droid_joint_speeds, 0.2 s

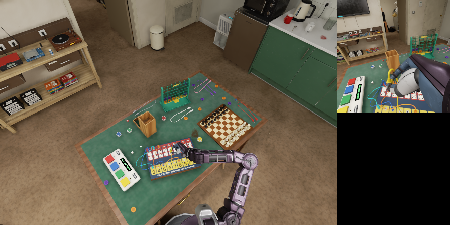R joints 120 42 -99 120 68 -51 121, 498 14 379, 14 72 -68, 98 -19 0, 2, tips 12 28 104, 13 48 105, 6 38 53, -9 35 47, -18 35 43. Torso joints 604. Base. Camera 23 167 1472, 56 -16 -81, -27 -96 0

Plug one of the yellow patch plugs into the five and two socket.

[-0.37, -0.21, -0.18, 0.10, -0.77, 0.03, 0.55, 1.00, 0.000, 0.000, 0.000, 0.000, 0.000, 0.000, 0.000, 0.000, 0.000, 0.000, 0.000, 0.000, 0.000, 0.000, 0.000, 0.000, 0.000, 0.000, 0.00]
